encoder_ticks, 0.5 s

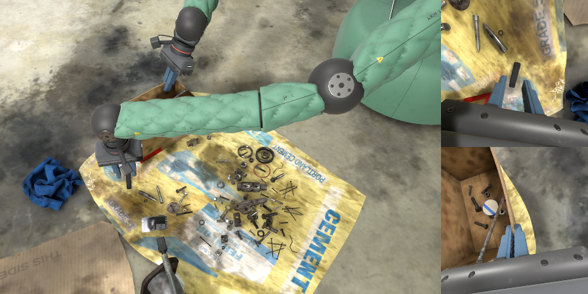R joints 58 26 -81 87 43 -61 43, 866 -2 92, 43 19 -88, 39 -92 -1, 3. L joints 58 14 -49 36 47 -81 102, 1018 256 42, 0 0 -100, 100 -3 0, 29. Torso joints 76. Camera 923 833 889, -17 -57 -80, -97 23 4
2707,2349,1127,3036,2533,1359,2541,3,2706,2206,1488,2454,2582,1131,3208,29,76

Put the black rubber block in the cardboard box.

2708,2347,1125,3035,2529,1357,2542,0,2708,2186,1491,2399,2578,1162,3185,29,76
